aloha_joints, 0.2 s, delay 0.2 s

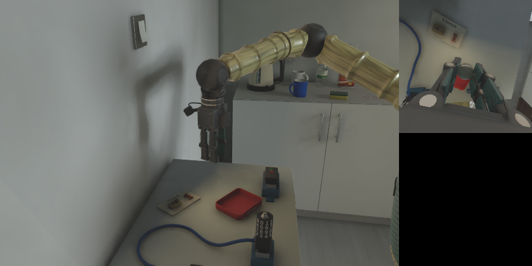R joints 114 15 79 96 -67 -84 -101, 672 144 951, 0 0 -100, -2 -100 0, 31. Torso joints 471. Camera 221 913 1391, 50 -77 -39, -85 -53 -3
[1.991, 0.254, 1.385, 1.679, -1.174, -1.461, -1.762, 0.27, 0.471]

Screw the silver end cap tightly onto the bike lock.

[1.970, 0.160, 1.506, 1.761, -1.178, -1.500, -2.203, 0.00, 0.471]
